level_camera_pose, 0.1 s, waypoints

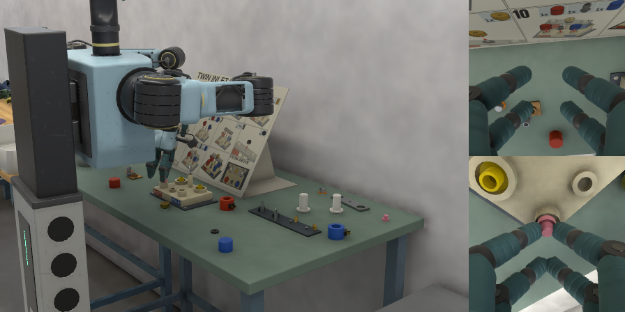R -213 518 1676, -22 98 3, -16 0 -99, 6, tips 19 -11 131, 19 12 131, -19 5 131, -19 -6 131. L -185 447 1883, 0 100 0, 51 0 -86, 26, tips 19 21 131, 19 -21 131, -19 -21 131, -19 21 131. Base. Camera 1354, 0 27 96, 100 1 0
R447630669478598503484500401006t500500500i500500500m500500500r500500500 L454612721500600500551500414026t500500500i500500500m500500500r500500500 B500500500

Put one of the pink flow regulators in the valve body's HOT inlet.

R447630669478598503484500401000t500501500i500497499m500497499r500503499 L454612721500600500551500414025
